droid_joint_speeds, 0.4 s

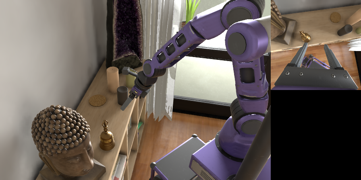R joints -43 13 -19 132 32 10 149, 430 207 894, 41 22 -89, 45 -89 -2, 60. Torso joints 48. Camera -203 648 1609, 61 -47 -64, -60 -80 1

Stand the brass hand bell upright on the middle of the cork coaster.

[-0.75, 0.28, -0.46, -0.26, -0.27, 0.12, 0.66, 0.25, 0.000]
